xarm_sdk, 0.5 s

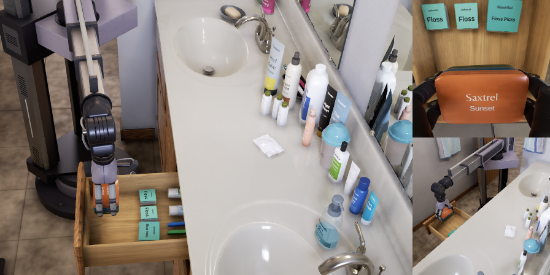R 681 -490 763, 0 0 -100, 71 -70 0, 96, tips 19 -57 148, 18 55 147, -18 56 147, -18 -57 147. Camera 1509 -1216 1921, -43 63 -65, 79 60 5
arm.set_servo_cartesian([680.6, -489.5, 763.0, -179.9, 0.1, 45.2])
arm.set_gripper_position(648)
arm.move_thumb(18.5, -57.3, 147.9)
arm.move_index(18.4, 54.9, 147.5)
arm.move_middle(-18.4, 55.5, 147.2)
arm.move_ring(-18.4, -56.6, 146.6)

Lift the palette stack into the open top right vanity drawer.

arm.set_servo_cartesian([680.8, -489.8, 704.8, -179.9, 0.2, 45.2])
arm.set_gripper_position(545)
arm.move_thumb(18.5, -45.4, 148.8)
arm.move_index(18.4, 31.5, 147.4)
arm.move_middle(-18.4, 31.1, 147.2)
arm.move_ring(-18.4, -28.8, 146.6)
